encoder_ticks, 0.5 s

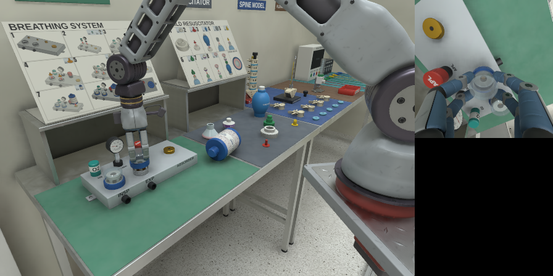R joints 31 46 93 0 41 -132, 746 -317 107, 0 0 -100, -19 98 0, 32, tips 19 -24 146, 18 24 146, -18 24 146, -18 -26 146. Torso joints 508. Base. Camera 633 385 472, -12 -90 -42, -99 13 0
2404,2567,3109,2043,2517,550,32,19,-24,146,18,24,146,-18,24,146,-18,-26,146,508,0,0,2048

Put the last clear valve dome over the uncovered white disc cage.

2403,2571,3109,2040,2513,555,17,19,-14,143,18,8,141,-18,8,141,-18,-8,141,508,0,0,2048
